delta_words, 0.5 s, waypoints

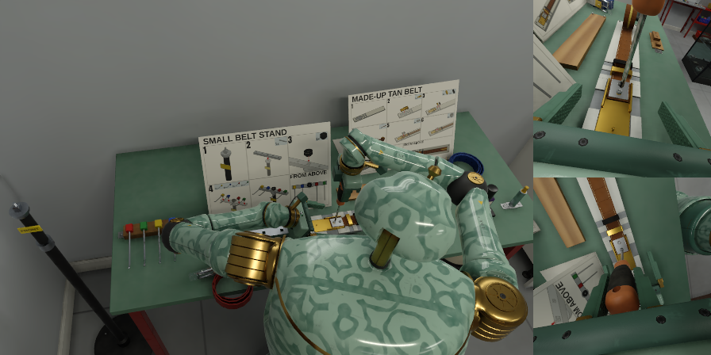R 258 999 731, 1 100 0, 8 0 -100, 33. L 223 1145 722, 89 42 16, 18 0 -98, 110. Base. Camera 1188, 2 79 62, 100 -3 0

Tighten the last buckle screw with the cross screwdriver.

R left 1 away 2 ccw 63 close 33 L right 0
